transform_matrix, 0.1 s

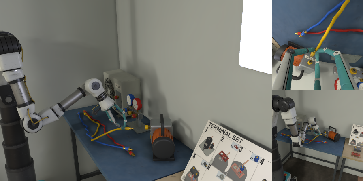R 530 -383 112, 44 -23 -87, 55 83 6, 4, tips 0 -18 198, 4 1 199, -3 0 200. Base. Camera -146 -1714 815, 47 82 -31, 86 -51 -4
matrix: -0.707 0.550 0.444 0.530 0.502 0.833 -0.233 -0.383 -0.498 0.059 -0.865 0.112; gripper: 0.004; thumb: 0.000 -0.018 0.198; index: 0.004 0.001 0.199; middle: -0.003 0.000 0.200
base: 0.000 0.000 0.000

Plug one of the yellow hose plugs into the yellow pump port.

matrix: -0.755 0.463 0.463 0.560 0.433 0.884 -0.178 -0.384 -0.492 0.066 -0.868 0.108; gripper: 0.056; thumb: 0.000 0.014 0.185; index: -0.038 -0.022 0.173; middle: 0.039 -0.023 0.172
